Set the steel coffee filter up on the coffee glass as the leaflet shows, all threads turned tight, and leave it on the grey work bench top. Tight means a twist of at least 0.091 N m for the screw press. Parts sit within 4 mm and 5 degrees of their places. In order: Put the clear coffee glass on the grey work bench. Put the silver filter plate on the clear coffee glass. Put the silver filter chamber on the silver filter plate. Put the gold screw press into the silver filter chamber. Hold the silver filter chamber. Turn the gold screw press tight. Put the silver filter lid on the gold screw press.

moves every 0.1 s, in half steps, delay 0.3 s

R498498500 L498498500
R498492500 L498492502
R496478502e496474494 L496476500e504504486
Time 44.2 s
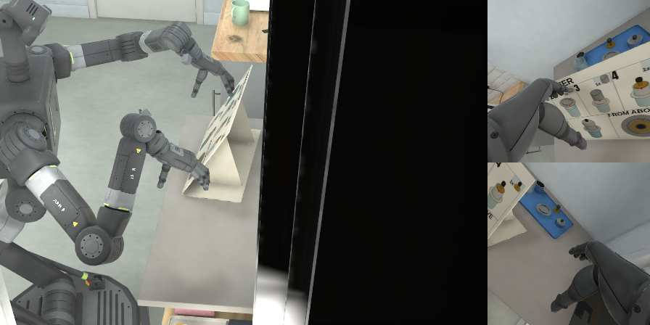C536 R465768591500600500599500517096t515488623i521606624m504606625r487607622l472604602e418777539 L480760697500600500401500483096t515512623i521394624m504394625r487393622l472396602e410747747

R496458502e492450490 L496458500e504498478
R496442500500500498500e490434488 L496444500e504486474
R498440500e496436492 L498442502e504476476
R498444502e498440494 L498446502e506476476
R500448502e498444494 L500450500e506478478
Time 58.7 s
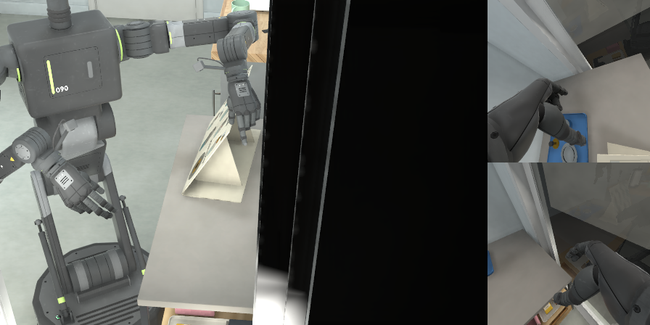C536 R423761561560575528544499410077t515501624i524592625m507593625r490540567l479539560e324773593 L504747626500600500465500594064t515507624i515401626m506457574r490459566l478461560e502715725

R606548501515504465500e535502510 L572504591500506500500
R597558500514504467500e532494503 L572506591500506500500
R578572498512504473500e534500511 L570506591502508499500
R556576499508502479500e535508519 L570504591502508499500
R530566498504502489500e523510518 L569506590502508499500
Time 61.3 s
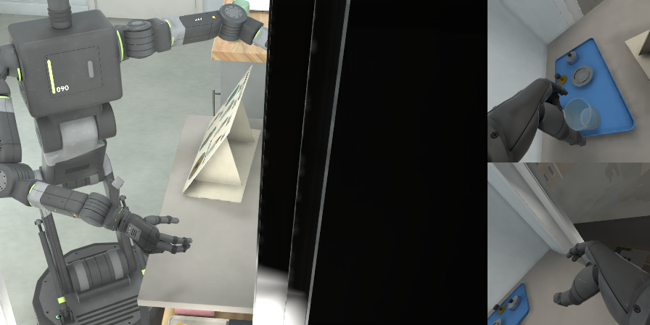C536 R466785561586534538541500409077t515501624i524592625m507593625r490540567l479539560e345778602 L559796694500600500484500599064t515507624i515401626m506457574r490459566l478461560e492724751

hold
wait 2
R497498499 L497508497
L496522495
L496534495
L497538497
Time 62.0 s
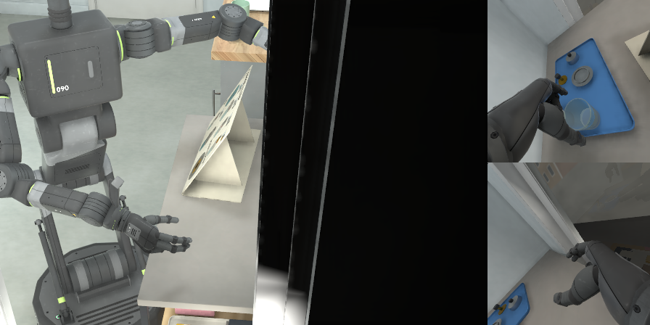C536 R465785561586534538541500409077t515501624i524592625m507593625r490540567l479539560e345779602 L559796694500600500484500599064t515507624i515401626m506457574r490459566l478461560e492724752

L497534499
L498528501
L498514501
hold
hold
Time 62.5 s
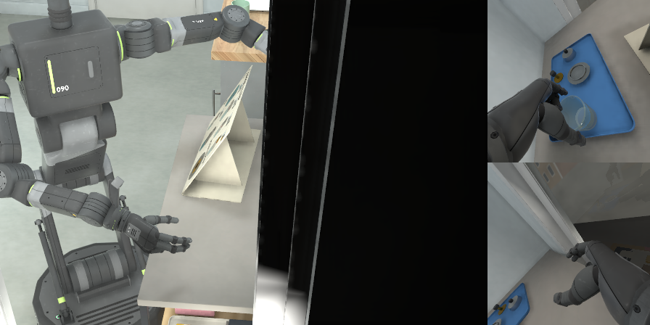C536 R465785561586534538541500409077t515501624i524592625m507593625r490540567l479539560e345779602 L559804693500600500484500599064t515507624i515401626m506457574r490459566l478461560e494724748

L496496500t500496500i500500499
Lt500491500i500506500
Lt500488500i500508499
Lt500488500i500500499
Lt500488500i500490498
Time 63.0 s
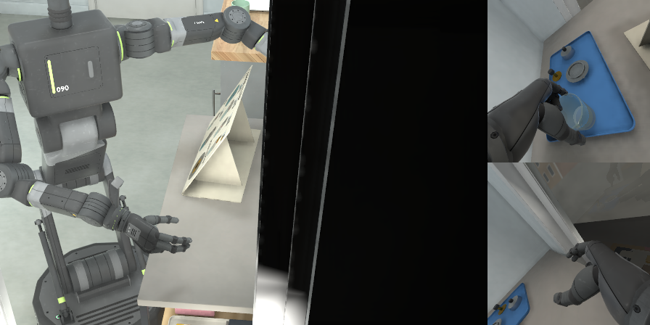C536 R465785561586534538541500409077t515501624i524592625m507593625r490540567l479539560e345779602 L559807693500600500484500599060t515505624i515403626m506457574r490459566l478461560e495724747

Lt500494501i500499501m500500499r500500499l500500499
Lt500484500i500517503m500500497r500500497l500500497
Lt501474496i501533501l501500497
Lt502468494i502533500m500500497r500500497
Lt503465493i502530498m500500497r500500497l501499498
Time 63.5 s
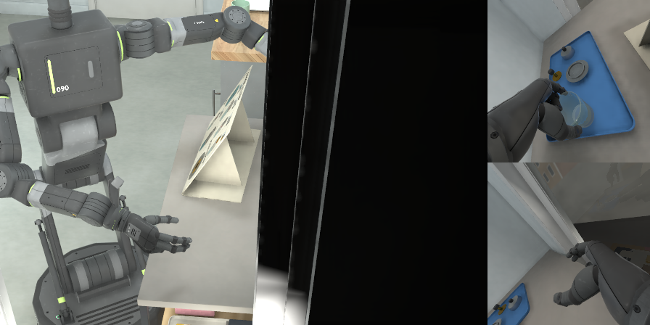C536 R465785561586534538541500409077t515501624i524592625m507593625r490540567l479539560e345779602 L559807693500600500484500599045t515490625i515405627m506456573r490459565l478461559e495724747

Li502526498m500500497l501500498
Lm500500497r500500497l500500498
Lm500500497r500500497l500500498
hold
L497486497m500500497r499499497l500499498
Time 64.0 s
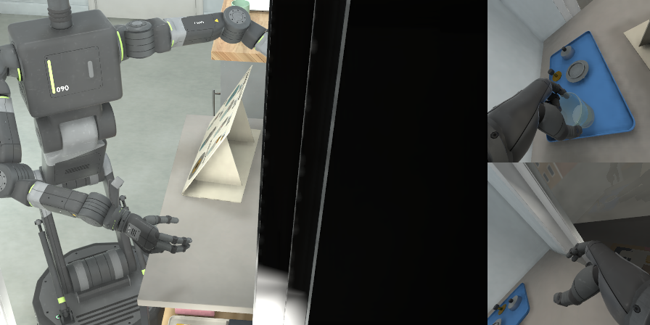C536 R465785561586534538541500409077t515501624i524592625m507593625r490540567l479539560e345779602 L559807693500600500484500599041t515490625i516411627m506456568r491460561l479460555e495724747

L497468497
L490444487500500500500
L478426470m500499498r500499499l500499498
L464424444
L451440421
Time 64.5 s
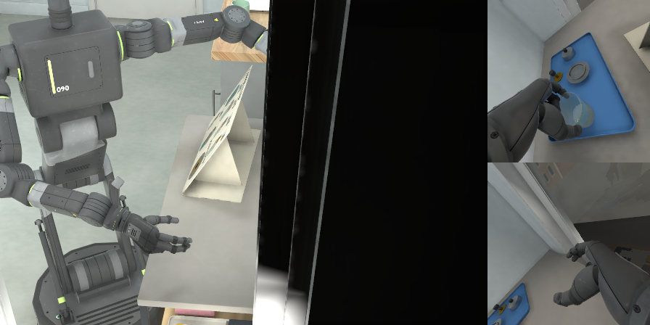C536 R466785561586534538541500409077t515501624i524592625m507593625r490540567l479539560e345779602 L559803693500600500484500599041t516490625i516410627m506456564r490459557l478459552e494724748

L442462406500498500500i501527499r500499499
L439478398
L439486398
L438490396498498501500
L436492397
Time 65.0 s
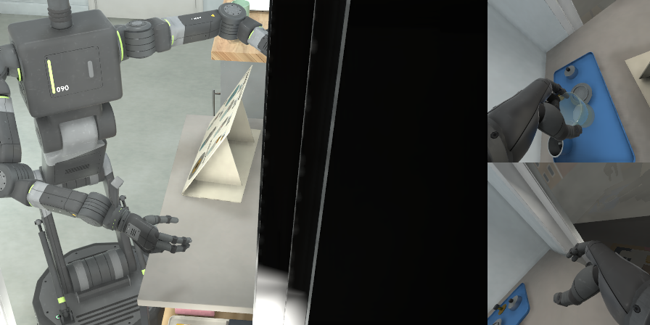C536 R465785561586534538541500409077t515501624i524592625m507593625r490540567l479539560e345779602 L548790676500600501483499599042t516490625i515410627m506455563r490458556l478458551e492723752

L437492399
L436492397500498500500
L436492397500496500500
Re501500502 L439492398e524490432
L437492399e523488424
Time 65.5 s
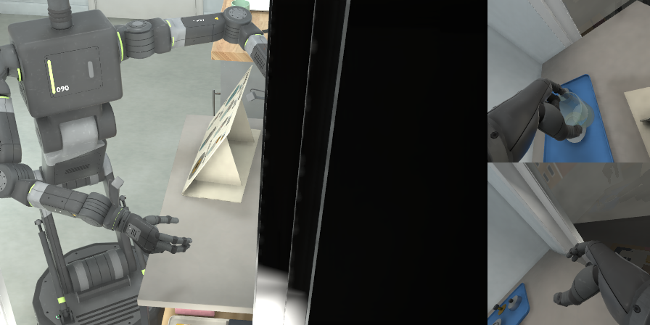C536 R465785561586534538541500409077t515501624i524592625m507593625r490540567l479539560e345779602 L534789650500600500482500598042t516489625i515410627m506455563r490457556l478458551e497722743

L439492400499498498500e518488419
L435494400e518492413
L437492399497498499500e512490409
L437492399498498501500
L439494400
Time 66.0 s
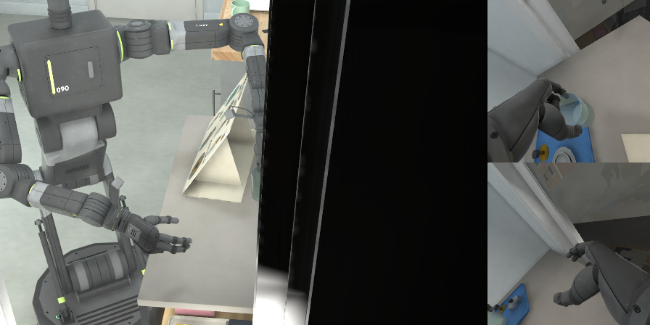C536 R465785561586534538541500409077t515501624i524592625m507593625r490540567l479539560e345779602 L519789625500600501480499598042t516489625i515410627m506455563r490457556l478458551e503720725

L438494401499498498500
L437496399499496498500
L437500399e481498395
L439510400e473502396
L441524404e467512398
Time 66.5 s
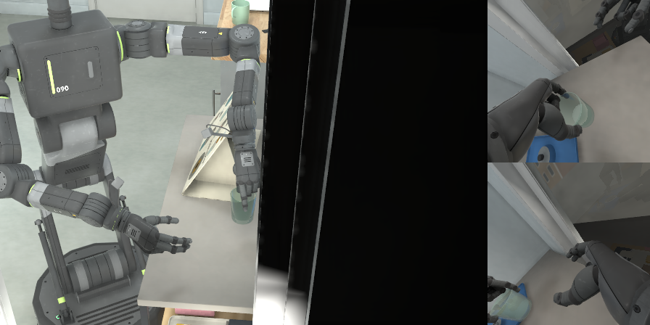C536 R465785561586534538541500409077t515501624i524592625m507593625r490540567l479539560e345779602 L504788599500600500479500598042t516489625i515410627m506455563r490457556l478458551e504719701

L448544418499498498500e465528408
L459560439e467534427
L475564465
L488548483
L496530495
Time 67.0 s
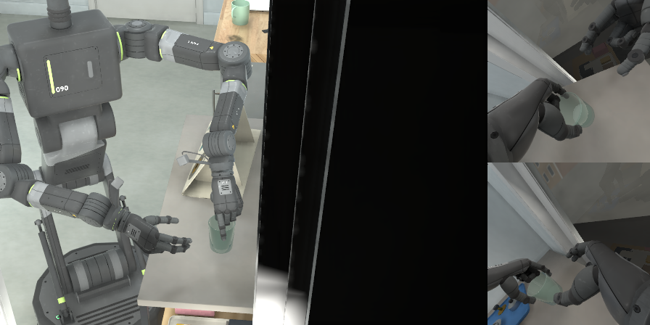C536 R465785561586534538541500409077t515501624i524592625m507593625r490540567l479539560e345778602 L490795576500600501477499597042t516489625i515410627m506455563r490457556l478458551e497721676

L498512501
hold
hold
hold
L496496502
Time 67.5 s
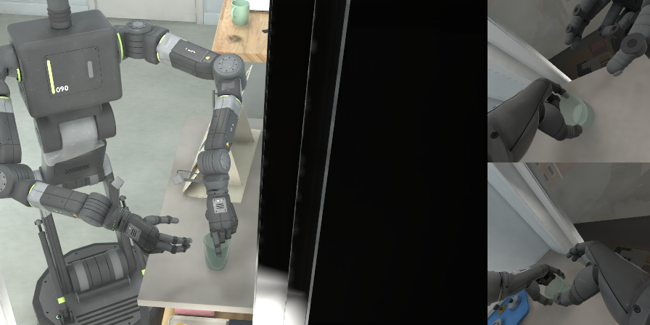C536 R465785561586534538541500409077t515501624i524592625m507593625r490540567l479539560e345779602 L489805572500600500477500597042t516489625i515410627m506455563r490457556l478458551e494727669

L499500503500498500500
L499502503
L499504503
L496504502
L496504502
L496504502
L498504501
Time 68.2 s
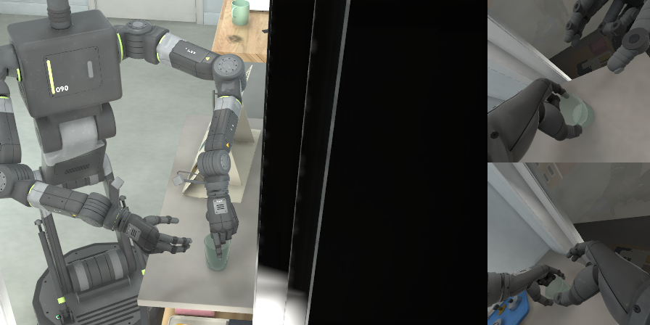C536 R465785561586534538541500409077t515501624i524592625m507593625r490540567l479539560e345778602 L489806572500600500476500597042t516489625i515410627m506455563r490457556l478458551e494728669

L498506501
L496506502
L496496502
hold
hold
